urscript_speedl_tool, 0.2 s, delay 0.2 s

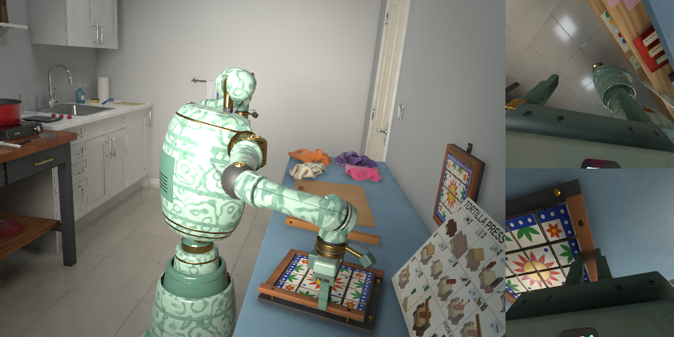R 198 520 805, 0 100 1, -38 1 -92, 21. L -35 403 1933, 0 100 0, 44 0 -90, 110. Base. Camera 569, 2 26 96, 100 -7 0

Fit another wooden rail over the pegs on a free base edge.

speedl(in_tool([-0.003, 0.001, 0.010, 0.00, 0.00, 0.00]), a=5) # right
rq_move(230) # right
speedl(in_tool([0.000, 0.000, 0.000, 0.00, 0.00, 0.00]), a=5) # left
rq_move(0) # left
set_base([0.000, 0.000, 0.00])
